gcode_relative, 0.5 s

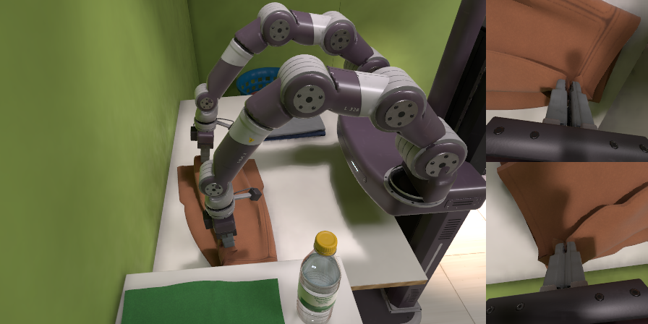R 564 -147 91, 14 1 -99, -3 100 0, 4. L 496 176 73, -5 -1 -100, -14 99 0, 9. Base. Camera 448 699 776, -1 -76 -65, -100 5 -5

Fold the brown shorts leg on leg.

T1 G91 G1 X-42.1 Y1.2 Z38.5 A-0.2 B-0.1 C-0.3 S0.0
T2 G91 G1 X-27.3 Y-0.7 Z24.0 A-0.1 B-0.7 C-1.5 S6.8
